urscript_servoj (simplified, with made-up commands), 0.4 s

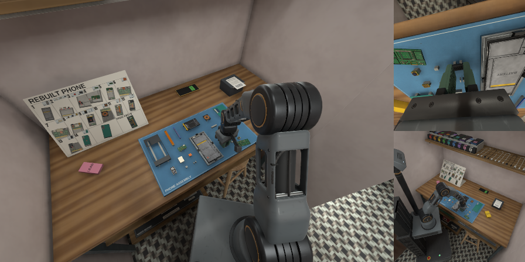R joints -16 33 113 0 33 -24, 461 113 32, 0 0 -100, -65 76 0, 19. Torso joints 526. Base. Head 10 53. Camera 13 179 696, 60 10 -80, 17 -99 0
servoj([-0.2769, 0.5802, 1.9795, -0.0071, 0.5826, -0.4274])
rq_move(203)
set_torso([0.526])
set_base([0.000, 0.000, 0.0000])
set_head([0.1677, 0.9203])

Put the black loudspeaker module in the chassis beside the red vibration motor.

servoj([-0.2915, 0.5328, 2.0018, -0.0075, 0.6077, -0.4126])
rq_move(215)
set_base([0.000, 0.000, -0.0002])
